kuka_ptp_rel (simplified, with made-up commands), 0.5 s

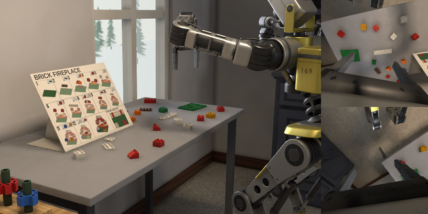R joints 110 52 -90 120 -72 97 -111, 357 -187 224, 0 0 -100, 0 100 0, 110. L joints 107 38 -92 84 -78 100 -132, 492 193 239, 0 0 -100, 0 100 0, 110. Torso joints 309. Base. Camera -985 1412 479, 79 -57 -22, -59 -81 0

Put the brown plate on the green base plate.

R: PTP_REL {A1 0.05, A2 -0.20, A3 0.07, A4 0.02, A5 0.06, A6 -0.01, A7 0.22}
L: PTP_REL {A1 0.04, A2 0.20, A3 0.03, A4 0.29, A5 0.00, A6 0.00, A7 0.10}
SET_base({forward 92.3, left 12.3, turn_left 15.20})
